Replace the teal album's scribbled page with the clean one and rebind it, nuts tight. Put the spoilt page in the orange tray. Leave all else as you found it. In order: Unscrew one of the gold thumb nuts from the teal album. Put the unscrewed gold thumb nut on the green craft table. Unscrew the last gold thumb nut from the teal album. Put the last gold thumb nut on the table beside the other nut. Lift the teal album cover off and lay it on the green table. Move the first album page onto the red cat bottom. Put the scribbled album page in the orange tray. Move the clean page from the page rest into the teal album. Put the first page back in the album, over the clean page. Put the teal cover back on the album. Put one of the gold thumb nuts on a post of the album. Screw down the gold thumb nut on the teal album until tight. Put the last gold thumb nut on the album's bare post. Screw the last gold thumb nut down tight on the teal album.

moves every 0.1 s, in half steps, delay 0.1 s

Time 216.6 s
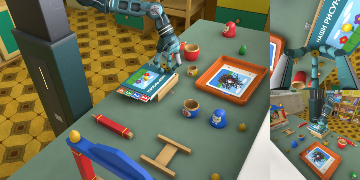C539 R523651469499600501423499564029t500477652i520511652m480511652e448573488

R499500497498472499500t500504500i496498500m504498500
R498500499500514500500t500504498i495497498m505497498
R498502499502552501500t500508496i489494494m510494494
R500502500500576500500t500512494i485491491m515491491
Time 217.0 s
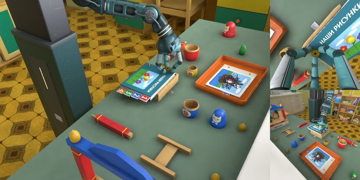C539 R523651468500600500411500546023t500481653i517510653m483510653e446573488

R500500500499592502500
R500498500499606502500t500513494i484491491m516491491
R500498500500614500500t500515493i482490490m518489490
R502498501498616499500t500516492i481489489m519489489
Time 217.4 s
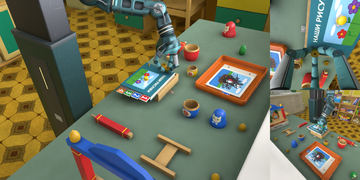C539 R523651468499600500455499589020t500482652i516509651m484509651e453572488

R501498503499618502500
R501498503499618502500
R502498501500618500500
R502498501500618500500
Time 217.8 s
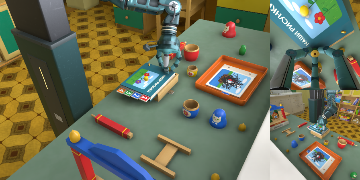C539 R523651468500600500536500593020t500482652i516509651m484509651e469568488

R502498501500618500500
R500498500502614501500t500513494i484490491m516490491
R500498500502582501500t500506498i493496497m507496497
R500496500502540501500t500499500i501500500m499500500
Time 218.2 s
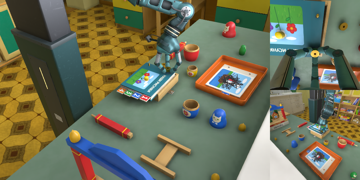C539 R523651468500600500596500529020t500482652i516509652m484509651e484561482

R500498500500476500500t500499500
R500500500500422500500t500498500i501501500m499501500
R499500502500390500500t500498499i501501499m498501499
R497500501500382500500t500496500i504502500m496502500
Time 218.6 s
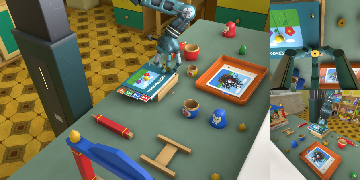C539 R524651468500600500590500544024t500480652i518510652m483510652e482563484

R498500499500382500500t500495500i504502500m496503500
R498500499500382500500i504502501
R498500499501382498500m498501501
R497500501501382498500
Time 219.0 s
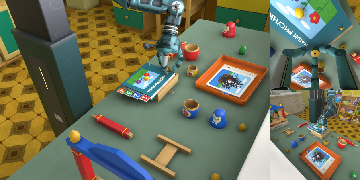C539 R524651468499600500517500599034t500474652i522512652m478512652e463570488

R498500499501384498500
R500500500499384497500t500501500i499499500m501499500
R500502500501394498500t500504500i496498500m504498500
R498502499501408498500
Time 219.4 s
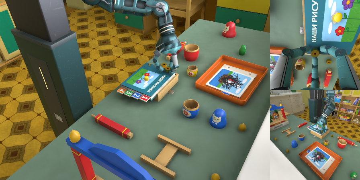C539 R523651468499600500447499585035t500474652i522513652m478513652e452572488

R500500500501422498500t500504500i496498500m504498500
R501498498499446497500t500504500i496498500m504497500
R501500498498472499500t500504500i496498500m504498500
R501500498500490500500t500502499i496498498m504498498
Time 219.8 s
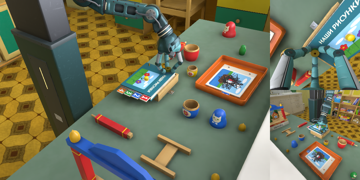C539 R523651468500600500409500542024t500479652i518510653m482510653e446573488

Rt500507496i490494494m511494494
Rt500511495i485491491m515491491
R500500500t500510495i486492492
R500500500500504500500
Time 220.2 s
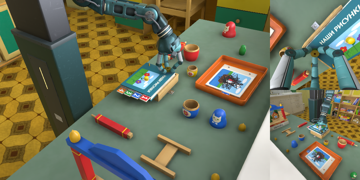C539 R523651468500600500408500540021t500481651i516509651m483510652e446573488

R499500502500528500500t500509496
R497500501499558502500
R499500502499578502500i487493493
R500500500500594500500
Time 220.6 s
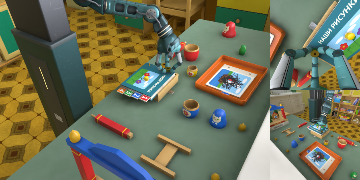C539 R523651468499600500422499563021t500481651i516509651m484509652e449573488

R500500500498606499500t500511495i485491492m516491491
R500500500498614499500t500513494i483490491m518490490
R502498501500618500500t500514493i481489489m520488488
R502498501500618500500
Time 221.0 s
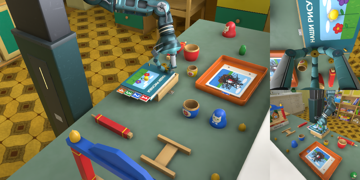C539 R523651468500600500476500597020t500481651i515509651m484509652e457572489

R502498501499618502500t500514493
R502498501501618503500
R502498501502618501500
R502498501500618500500
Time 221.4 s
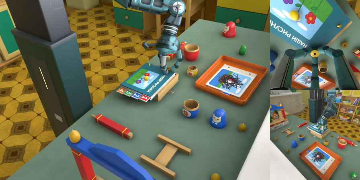C539 R523651468500600499556500583020t500481651i515509651m484509652e473567487

R500498500500614500500t500511495i485491492m516491492
R500498500502580501500t500504498i494497497m506496497
Rt500499500i501500500m499500500
R500498500500470500500t500499500
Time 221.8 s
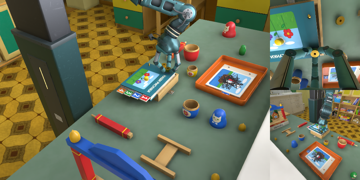C539 R523651468500600500598500521021t500481651i516509652m483510652e484561482

R500498500500416500500t500498500i501501500m499501500
R499500502500388500500t500498500i501501500m498501500
R497500501500382500500t500497500i503502500m497502500
R498500499500382500500t500497500
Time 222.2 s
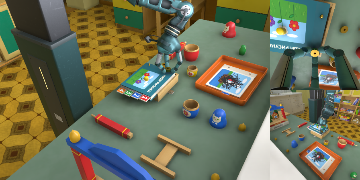C539 R524651468500600500571500571026t500478652i518510652m481511652e475566487

R498500499500382500500t500498500i503502500m497502500
R498502499501382498500t500498500i503502500
R498502499501384498500
R498500499501384498500t500499501
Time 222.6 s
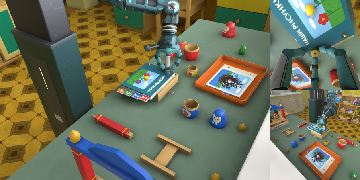C539 R524651468500600500494500600033t500475652i521512652m478512652e459571488

R499500502501384498500t500500501i499499501m501499501
R499500502501396498500t500503501i497498501m504498501
R500500500501410498500t500505500m504498500
R501500498501422498500t500505500i495497500m505497500
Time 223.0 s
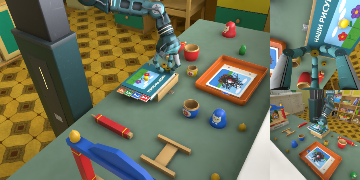C539 R523651469499600500426499567031t500476653i521512653m480512653e448573488

R501500498499448497500t500505500i495497500m504497500
Rt500503499i495497498m504497498
R498500499500522500500t500508496i489494494m511494494
R498502499499558502500t500514493i482489489m518489489
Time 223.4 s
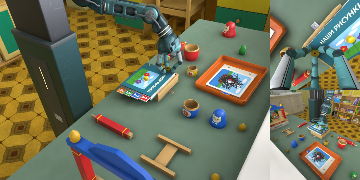C539 R524651468500600500409500542023t500480653i518510653m483510653e446573488

R500500500499580502500t500517491i480488487m521488487
R500500500500596500500t500511495i486492493m514492493
R500498500500608500500i487492493
R500498500500614500500t500512494i485491491m516491491
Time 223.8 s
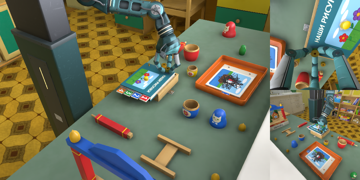C539 R523651468500600501450499587020t500482652i516509652m484509652e454572488

R502500501499616502500t500514493i483490490m518489489
R502498501499618502500t500515492i481489488m520488487
R502498501499618502500m520488488
R502498501499618502500
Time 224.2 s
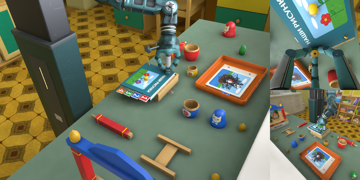C539 R523651468500600500530500595019t500482651i516509652m485509651e469568488

R501498503500618500500
R501498503500618500500
R500498500502610501500t500512495i485491492m515491492
R500496500502574501500t500504499i495497498m505497498
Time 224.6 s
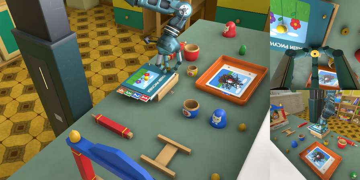C539 R524652468501600499586500551019t500482651i516509651m485509652e480564485

R500496500500528500500t500499500i501500500m499500500
R500498500500464500500t500499500
R500500500500414500500t500498499i501501499m499501499
R497500501500386500500t500498499i501501499m498501499
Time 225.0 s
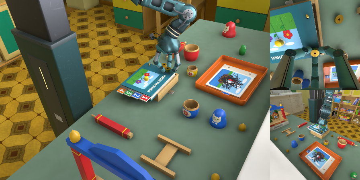C539 R524651468500600500595500530024t500479652i517510652m483510652e483562483

R497500501500382500500t500497500i503502500m496502500
R498500499500382500500t500497500i503502500m497502500
R498500499500382500500m497502500
R498500499500382500500t500498500i502501500m498501500
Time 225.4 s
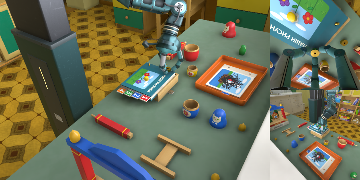C539 R524651468500600500543500590030t500476652i520511652m480511652e471568488

R498500499501384498500i502501501m498501501
R498500499501382498500t500499501
R497500501501386498500t500501501i499499501m501500501
R499500502501398498500t500503500i496498500m504498500
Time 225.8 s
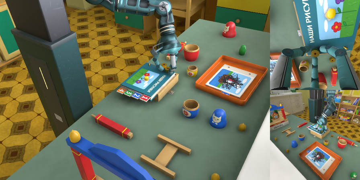C539 R523651468499600500462499592034t500475652i522513652m478513652e455572488

R500502500501410498500t500505500
R501502498499424497500t500505500i495497500m505497500
R502500496499450497500t500504500i496498500m504498500
R501500498500484500500t500501500i499499500m501499500
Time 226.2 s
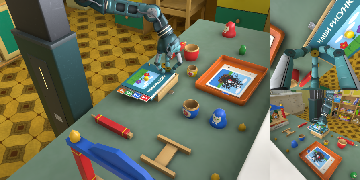C539 R523651468500600500411500545024t500480652i518510653m482510653e446573488

R498500499500528500500t500506497i492495495m509495495
R497500501500562500500t500510495i486492492m514492492
R500500500500582500500t500511495i486492492m515491492
R500500500499596502500t500511495
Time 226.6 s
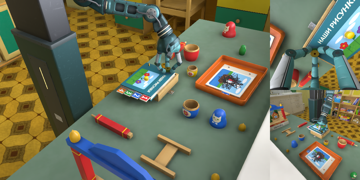C539 R523651468500600500424500565021t500481652i515509651m484509652e449573488

R500498500499606502500t500513494i485491491m517490491
R502498501498614499500t500515493i483490490m519489489
R502498501498618499500i482489489
R502498501500618500500
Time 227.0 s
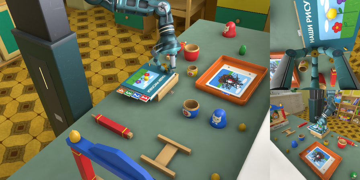C539 R523652468500600500480500598020t500482651i515509651m484509652e458571489

R502498501502618501500
R502498501502618501500
R502498501501618503500
R502498501501618503500
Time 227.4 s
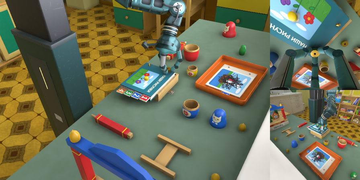C539 R523652468501600500567500574020t500482651i515509651m484509652e477565486

R502498501500608500500t500511495i487492493m514492493
R500496500500572500500t500503498i496498498m504497498
R500496500502534501500t500499500i501500500m499500500
R500498500t500499500i501501500m499501500
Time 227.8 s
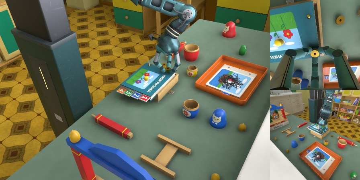C539 R523652468500600499597500522020t500481652i516509651m484509652e484561482

Rt500498500i501501500m499501500
Rt500498500i502501500m498501500
Rt500496500i503502500m497502500
Rt500497500
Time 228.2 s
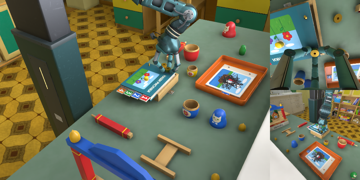C539 R523651468500600500598500518027t500478652i518511652m481511652e485561482

Rt500497500i503502500m497502500
R500500500500476500500
R500500500500430500500i502501500
R499500502501396498500t500499501i502501501
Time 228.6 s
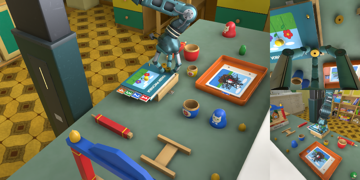C539 R524651468499600500595500530033t500475652i521512652m478513652e484561482

R499500502501384498500
R497500501498382499500
R498500499498382499500
R498500499500384500500
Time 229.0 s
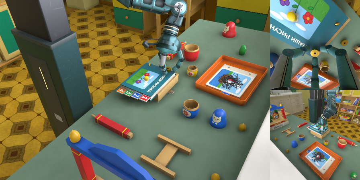C539 R524651468500600500533500594035t500474653i523513653m478513652e469568488

R500500500500384500500
R500502500501384498500
R498502499501382498500
R498500499501390498500t500506500i495497500m504498500
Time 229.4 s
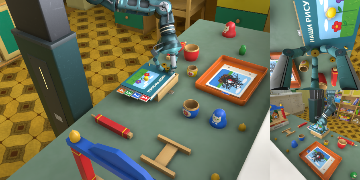C539 R524651468499600500462500592035t500474653i523513653m478513652e457571489

R498500499501404498500
R500500500501416498500t500506500m504498500
R501500498499438497500t500505500i495497500m504498500
R501500498499464497500t500502499i499499500m502499500
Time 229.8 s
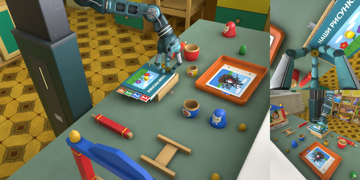C539 R523651468500600500413499549026t500480653i518511653m481511652e447573488

R500500500500504500500t500506497i494496497m506497497
R497500501501546503500t500510495i488493493m511493494
R497500501499574502500t500513494i485491491m515491492
R499500502500592500500m515491492
